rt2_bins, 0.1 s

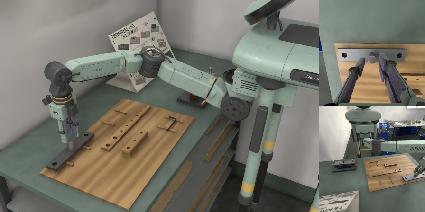R 705 406 945, 0 0 -100, 9 -100 0, 35. Base. Camera -77 1091 1707, 43 -72 -54, -86 -51 1

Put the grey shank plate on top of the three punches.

0 127 128 123 129 127 126 180 128 128 128
